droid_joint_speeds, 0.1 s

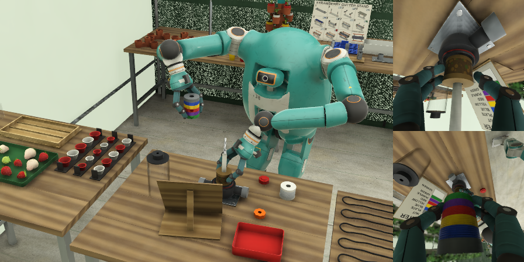R joints 89 47 -47 76 98 -88 -124, 567 -81 280, 7 46 -88, -99 14 0, 46, tips 0 -32 145, 12 32 147, -12 32 147. L joints 79 54 -74 99 -120 50 129, 584 91 92, 49 -32 -81, 54 84 -1, 54, tips 0 37 145, 12 -33 146, -12 -34 146. Torso joints 473. Base. Camera 1661 782 975, -69 -53 -49, -61 79 1

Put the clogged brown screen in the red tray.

[0.00, 0.00, 0.00, 0.00, 0.00, 0.00, 0.00, 0.75, 0.000, 0.000, 0.000, 0.000, 0.000, 0.000, 0.000, 0.000, 0.000, 0.00, 0.00, 0.00, 0.00, 0.00, 0.00, 0.00, 0.60, 0.000, 0.052, 0.001, 0.000, -0.028, 0.000, 0.000, 0.000, 0.000, 0.000, 0.000, 0.000, 0.00]
